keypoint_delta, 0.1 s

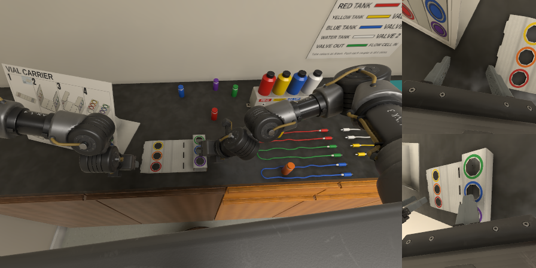R -2 590 315, -55 78 29, 83 50 23, 0. L -282 617 277, -10 94 34, 99 9 4, 72. Base. Head -7 56. Camera 644, 0 83 56, 100 0 0

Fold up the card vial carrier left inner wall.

R501516500500500500500500500 L503509499500500500500500500 B500500500
